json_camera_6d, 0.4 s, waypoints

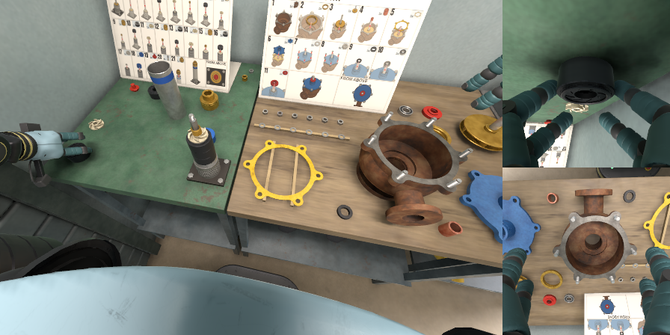R 366 -89 258, 0 53 85, -98 -18 11, 112, tips 19 -66 131, 19 66 131, -19 66 131, -19 -66 131. L -489 -62 556, -9 -13 99, -99 12 -7, 49, tips 19 32 131, 19 -33 131, -19 -22 130, -19 22 130. Base. Camera 1292, 0 -53 -85
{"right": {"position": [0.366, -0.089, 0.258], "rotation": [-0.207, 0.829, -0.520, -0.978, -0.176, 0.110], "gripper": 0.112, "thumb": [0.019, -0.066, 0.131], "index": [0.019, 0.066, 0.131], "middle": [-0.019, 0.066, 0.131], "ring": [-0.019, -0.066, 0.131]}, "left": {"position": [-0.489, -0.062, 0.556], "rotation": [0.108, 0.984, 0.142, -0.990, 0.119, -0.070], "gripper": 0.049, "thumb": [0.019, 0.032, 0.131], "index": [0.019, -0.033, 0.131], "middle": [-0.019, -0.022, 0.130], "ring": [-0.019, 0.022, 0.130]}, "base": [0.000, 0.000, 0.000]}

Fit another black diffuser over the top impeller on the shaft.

{"right": {"position": [0.366, -0.089, 0.258], "rotation": [-0.207, 0.829, -0.520, -0.978, -0.176, 0.109], "gripper": 0.112, "thumb": [0.019, -0.066, 0.131], "index": [0.019, 0.066, 0.131], "middle": [-0.019, 0.066, 0.131], "ring": [-0.019, -0.066, 0.131]}, "left": {"position": [-0.484, -0.069, 0.543], "rotation": [0.101, 0.985, 0.141, -0.992, 0.111, -0.065], "gripper": 0.034, "thumb": [0.019, 0.022, 0.130], "index": [0.019, -0.020, 0.128], "middle": [-0.019, -0.019, 0.129], "ring": [-0.019, 0.019, 0.129]}, "base": [0.000, 0.000, 0.000]}
